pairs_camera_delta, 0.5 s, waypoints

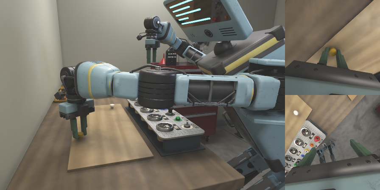R 53 -199 1141, 0 97 24, 31 -23 92, 110. L -228 139 709, 0 97 24, 63 -19 75, 25. Base. Camera 1152, 0 -97 -24

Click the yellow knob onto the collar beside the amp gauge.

R: position x=+0 y=+0 z=+0 | L: position x=+4 y=-27 z=-4 grip=-24 | base forward=+0 left=+0 turn_left=+0.0
